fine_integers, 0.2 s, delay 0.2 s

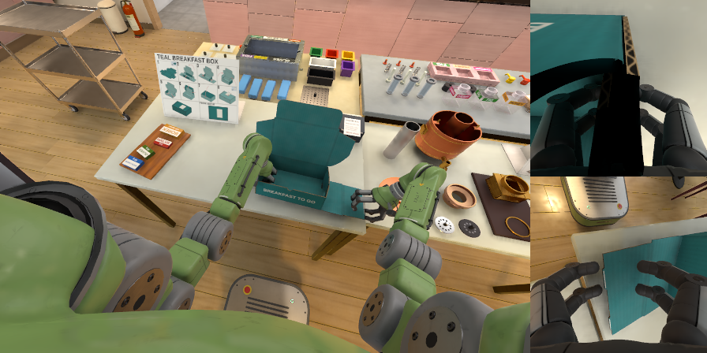R 478 -275 815, -21 51 -84, 19 86 48, 47, tips 18 -32 131, 18 31 131, -18 31 131, -18 -31 130. L 553 125 808, 16 -2 -99, 7 100 -1, 5, tips 19 10 129, 18 -11 128, -18 -10 128, -18 11 129. Base. Camera 102 13 1558, 52 11 -85, 21 -98 0
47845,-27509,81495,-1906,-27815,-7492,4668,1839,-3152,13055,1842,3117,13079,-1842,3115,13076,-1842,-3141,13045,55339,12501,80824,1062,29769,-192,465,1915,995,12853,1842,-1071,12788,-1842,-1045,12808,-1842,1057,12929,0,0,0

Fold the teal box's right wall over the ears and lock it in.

48052,-24318,82250,-1835,-28092,-7533,4701,1845,-3152,13129,1842,3089,13104,-1842,3123,13067,-1842,-3147,13111,55312,12512,80824,1079,29776,-151,0,1863,-362,11786,1942,1224,11085,-1742,1155,11206,-1742,-1442,11026,-9,-16,-2
